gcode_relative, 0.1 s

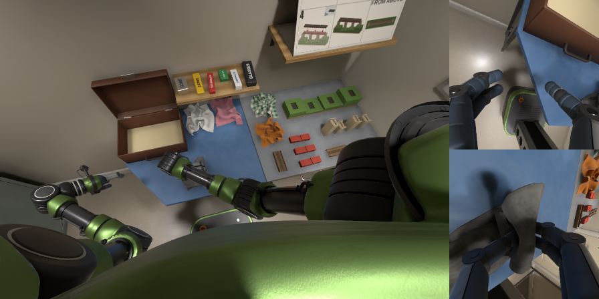R 396 32 53, 11 -68 -72, 11 -72 69, 8, tips 0 -12 144, 12 13 146, -12 13 146. L 421 419 122, 34 -24 -91, 17 -94 31, 60, tips 0 39 145, 12 -38 147, -12 -38 146. Base. Camera 91 -12 939, 40 -10 -91, -24 -97 0

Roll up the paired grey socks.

T1 G91 G1 X-0.6 Y3.2 Z-1.6 A-2.6 B-0.3 C0.6 S0.0
T2 G91 G1 X0.0 Y0.0 Z0.0 A0.0 B0.0 C0.0 S60.5
